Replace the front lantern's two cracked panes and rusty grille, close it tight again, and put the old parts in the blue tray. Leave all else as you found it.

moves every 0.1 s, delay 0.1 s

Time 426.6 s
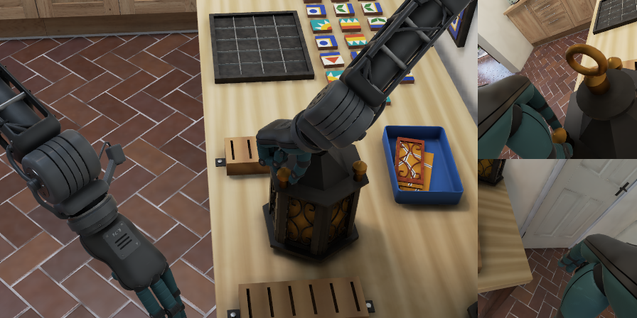C543 R470685379500600500578500437096t515488623i521606624m504606625r487607622e387603447 L521688443500600500569500427009t517471624i515437625m507456566r490459558e588590473

hold
Lt499478492m500499498r500499499
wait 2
L499499500500516500500
L499500500500532500500
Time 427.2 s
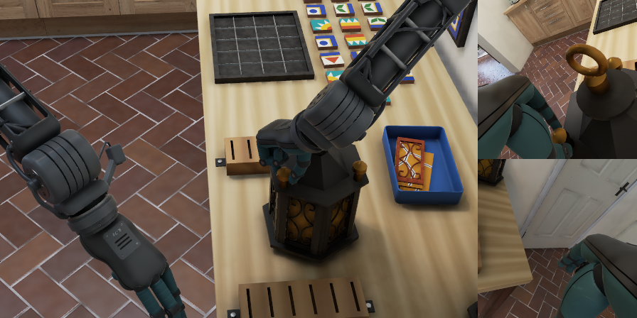C543 R470685379500600500578500437096t515488623i521606624m504606625r487607622e387603447 L521688443500600500567500426010t517471624i515437625m507455563r490458556e586590471

L499500499500538500500
L499499500500536500500e482502478
L499499500500523499500
hold
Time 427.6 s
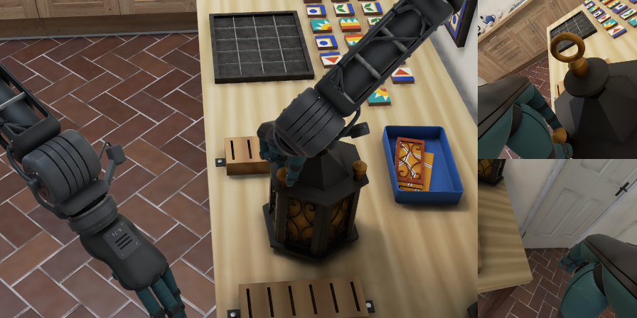C543 R470685379500600500578500437096t515488623i521606624m504606625r487607622e387603447 L521688443500600500522500402010t518471624i515437625m507455563r490458556e580590463

L499499500500502500500t496478492r499499499
hold
hold
L499500500t496483495i503518494
